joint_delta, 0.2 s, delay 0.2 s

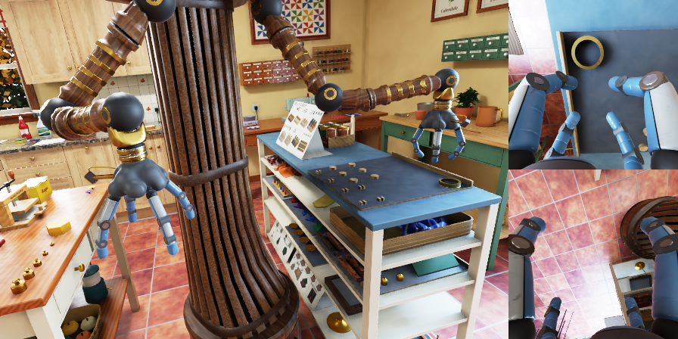R joints -62 -48 69 123 45 -98 -81, 376 -508 154, 0 0 -100, 0 100 0, 195, tips 0 -110 179, 109 0 179, 0 109 179, -109 0 179. L joints -1 34 46 75 -24 -100 61, 664 541 114, -1 0 -100, 25 -97 0, 79, tips 0 49 179, 49 0 179, 0 -49 179, -49 0 179. Torso joints 642. Base. Camera 1030 -733 505, -71 62 -33, 68 73 -9

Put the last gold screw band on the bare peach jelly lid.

R502500499501500500500500m500500500 L512557484368479575567501t500500500i500500500m500500500r500500500 B500500500
